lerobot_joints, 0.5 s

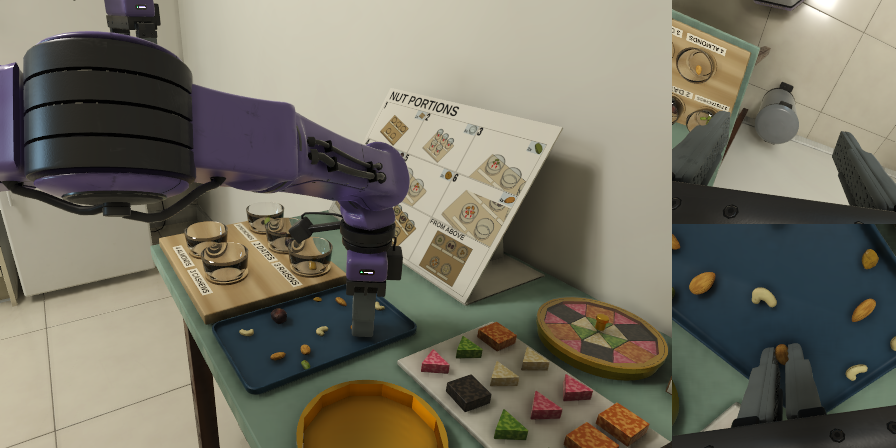R joints 113 57 46 82 83 80 -140, 548 -413 20, 0 -1 -100, 71 70 0, 11. L joints 154 13 38 88 3 -96 65, 492 109 303, 0 0 -100, 0 100 0, 94. Torso joints 682. Base. Camera 138 -781 413, 63 66 -41, 73 -68 3
{"right_j1.pos": 112.8, "right_j2.pos": 57.0, "right_j3.pos": 45.9, "right_j4.pos": 82.2, "right_j5.pos": 83.3, "right_j6.pos": 80.4, "right_j7.pos": -139.9, "right_grip.pos": 11, "left_j1.pos": 154.4, "left_j2.pos": 13.5, "left_j3.pos": 37.6, "left_j4.pos": 87.6, "left_j5.pos": 3.0, "left_j6.pos": -95.5, "left_j7.pos": 65.2, "left_grip.pos": 100, "t1.pos": 681.8, "forward.pos": 0.0, "left.pos": 0.0, "turn_left.pos": 0.0}

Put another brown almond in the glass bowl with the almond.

{"right_j1.pos": 121.0, "right_j2.pos": 55.4, "right_j3.pos": 49.5, "right_j4.pos": 94.0, "right_j5.pos": 80.0, "right_j6.pos": 89.2, "right_j7.pos": -137.2, "right_grip.pos": 9, "left_j1.pos": 154.3, "left_j2.pos": 13.5, "left_j3.pos": 37.5, "left_j4.pos": 87.7, "left_j5.pos": 2.8, "left_j6.pos": -95.3, "left_j7.pos": 65.1, "left_grip.pos": 100, "t1.pos": 683.0, "forward.pos": 0.0, "left.pos": 0.1, "turn_left.pos": 0.0}
